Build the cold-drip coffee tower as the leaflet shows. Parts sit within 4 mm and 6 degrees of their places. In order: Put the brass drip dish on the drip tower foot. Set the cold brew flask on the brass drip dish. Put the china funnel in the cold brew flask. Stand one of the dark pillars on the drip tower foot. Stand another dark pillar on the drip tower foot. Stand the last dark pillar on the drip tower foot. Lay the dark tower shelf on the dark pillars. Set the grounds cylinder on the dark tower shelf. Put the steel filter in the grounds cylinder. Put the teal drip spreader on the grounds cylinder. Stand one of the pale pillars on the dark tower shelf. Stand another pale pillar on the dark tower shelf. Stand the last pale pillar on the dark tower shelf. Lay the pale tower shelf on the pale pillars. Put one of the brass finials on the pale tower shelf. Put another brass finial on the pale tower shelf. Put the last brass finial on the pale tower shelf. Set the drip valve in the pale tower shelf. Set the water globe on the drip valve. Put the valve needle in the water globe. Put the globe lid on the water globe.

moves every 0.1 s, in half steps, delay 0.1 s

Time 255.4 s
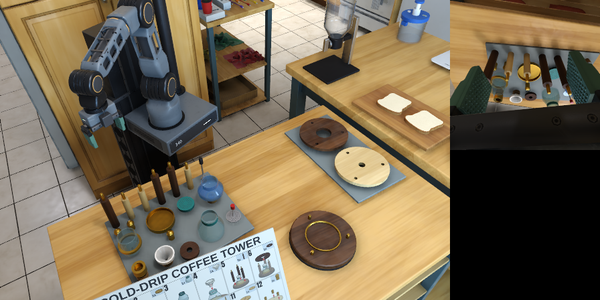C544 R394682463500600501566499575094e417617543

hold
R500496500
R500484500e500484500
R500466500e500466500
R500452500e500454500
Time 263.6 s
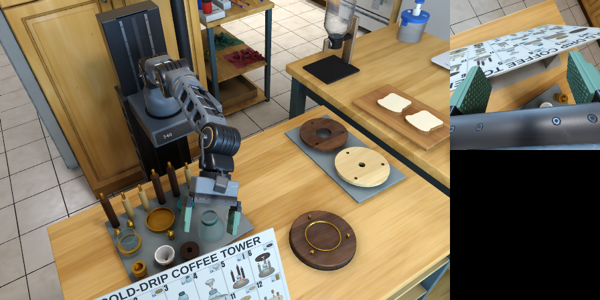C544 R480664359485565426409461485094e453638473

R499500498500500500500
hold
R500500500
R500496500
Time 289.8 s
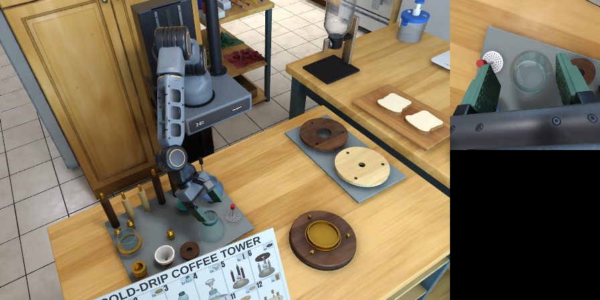C544 R475712411549582471448501415069e453622493

hold
R502514499
R502530499
R503542500
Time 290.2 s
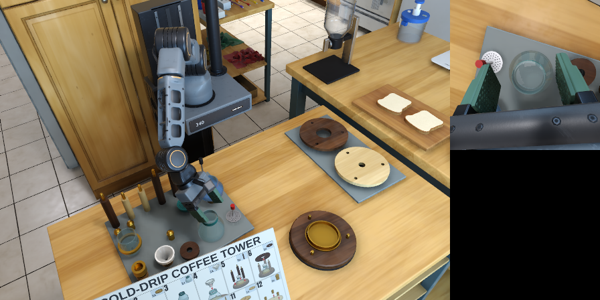C544 R476713410549582471448501415069e453622493

R500542500
R500534500
R500526500
R500514500
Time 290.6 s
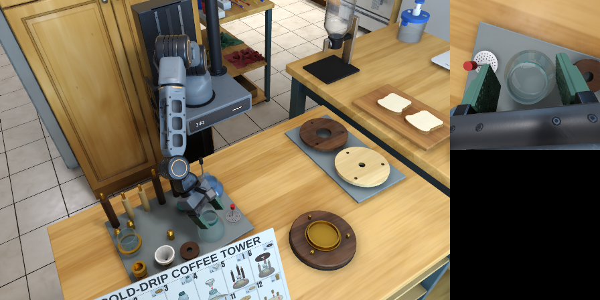C544 R476722410549582471448501415069e453626490

hold
hold
R500500500498500501460
R500500500498500501460
R501500502500500500460
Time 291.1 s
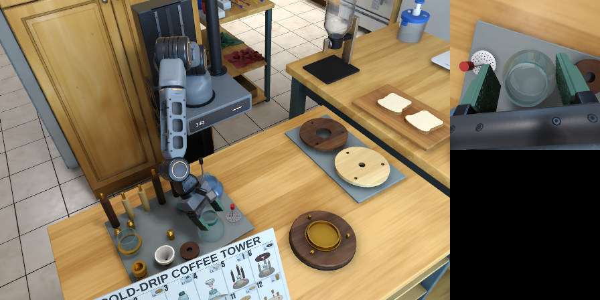C544 R476723410549582470448500415069e453627489

hold
hold
hold
hold
R500500500500500500460
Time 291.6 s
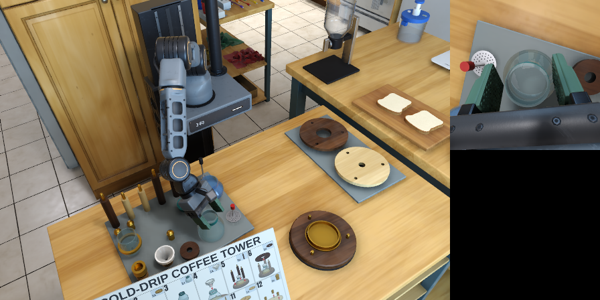C544 R476723411549582471448501415057e453627489

R500500500500500500460
R500500500500500500490
R500500500500500500490
R500500500500500500490
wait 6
R500478500
R503454500
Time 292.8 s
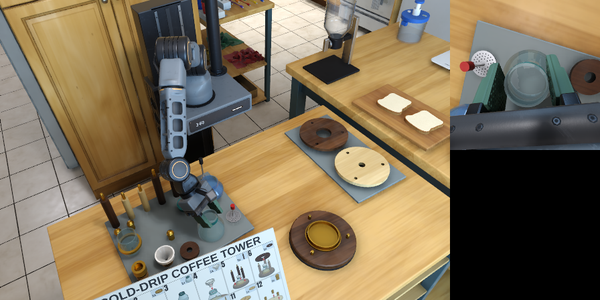C544 R476723410549582471448501415049e453627489

R510432500
R520426499
R533430496500502500500
R546444493
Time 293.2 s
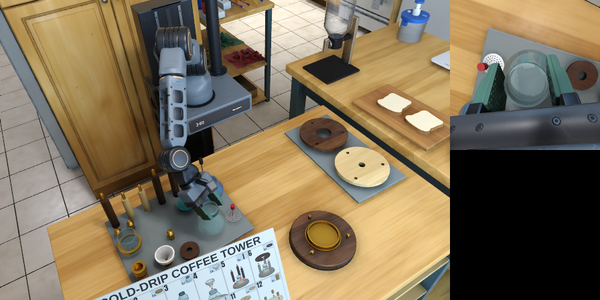C544 R478711410549582471448501415049e454621494

R560460492500504500500
R573476491500504500500
R588492490499506498500
R598504489499506498500
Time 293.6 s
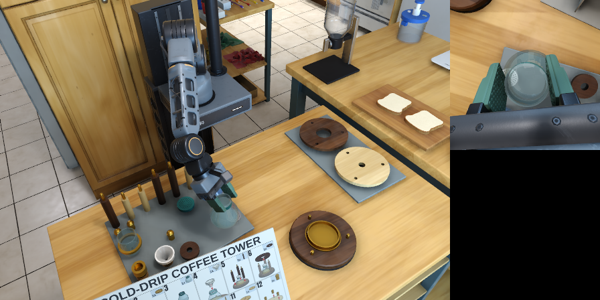C544 R487703409548582470446501416048e460618496

R604510487500506500500
R606512487500506500500
R605514489500506500500
R605514489499506498500
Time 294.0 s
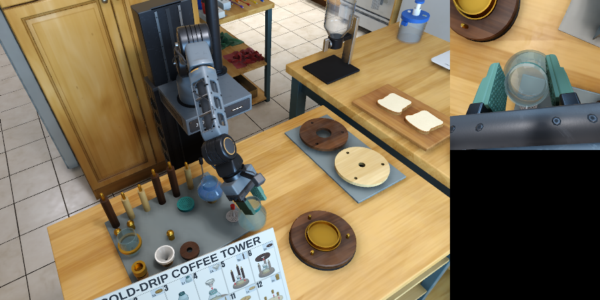C544 R511704406547582467442501419048e470623494

R605512489499506498500
R604512487500506500500
R604514487500506500500
R604514487500506500500
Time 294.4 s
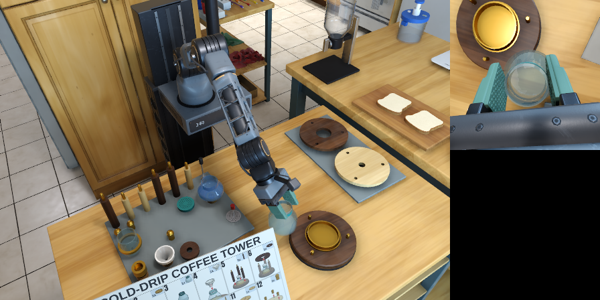C544 R530707404546582465439501421048e481631492

R600514490499506498500
R593512490499506498500
R576510492500506500500
R553506492
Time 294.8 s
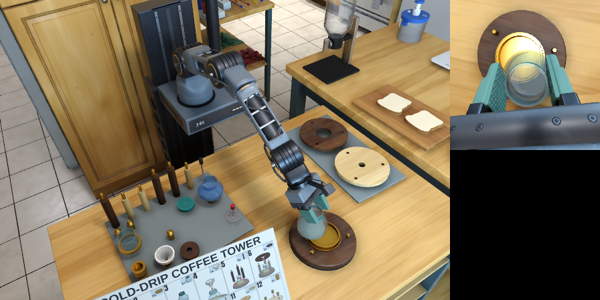C544 R553710401544582463435501424048e491646490

R527502496
hold
hold
hold
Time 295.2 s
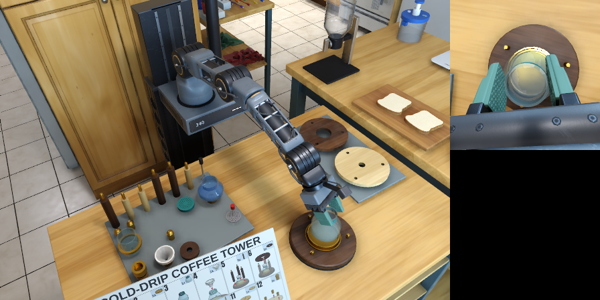C544 R561711400543582463434500425048e495656489

hold
hold
R500510503499500498500
R498522504
R497528503497500500500
